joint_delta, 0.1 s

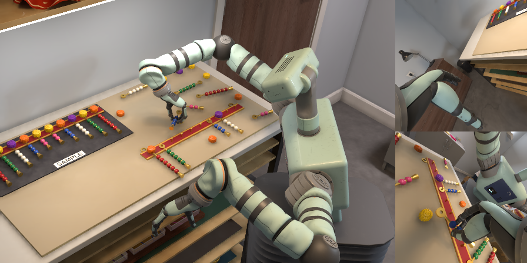R joints 115 65 -96 82 -90 133 4, 501 -236 72, 0 0 -100, -97 22 0, 10, tips 13 27 104, 18 50 105, 3 51 105. L joints 136 111 -96 123 115 -97 87, 476 373 181, 0 0 -100, -96 -29 0, 81, tips 13 10 103, 18 -89 104, 3 -90 105. Torso joints 134. Base. Camera 485 1325 1227, -3 -79 -61, -100 -3 9

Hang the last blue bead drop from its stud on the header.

R536472471556456529386490t502515495i499490497m500495498 B500500500
